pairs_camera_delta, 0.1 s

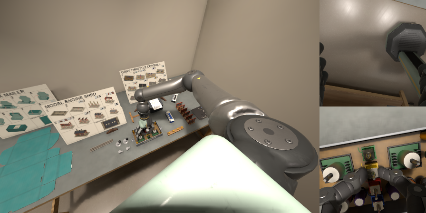R -91 190 770, 4 81 59, -94 23 -25, 10, tips 0 -15 144, 23 77 145, 0 13 147, -23 79 145. L -548 336 180, 0 66 75, 82 -43 37, 126, tips 0 76 145, 23 -74 147, 0 -74 147, -23 -74 147. Base. Head -34 49. Camera 741, 0 -66 -75

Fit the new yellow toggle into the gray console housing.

R: position x=+0 y=+1 z=+1 rotation rx=+0.0 ry=+0.1 rz=+0.0 thumb thumb_x=+0 thumb_y=+0 thumb_z=+0 index index_x=+0 index_y=+0 index_z=+0 middle middle_x=+0 middle_y=+0 middle_z=-1 ring ring_x=+0 ring_y=+0 ring_z=+0 | L: position x=+0 y=+0 z=+0 | base forward=+0 left=+0 turn_left=+0.0
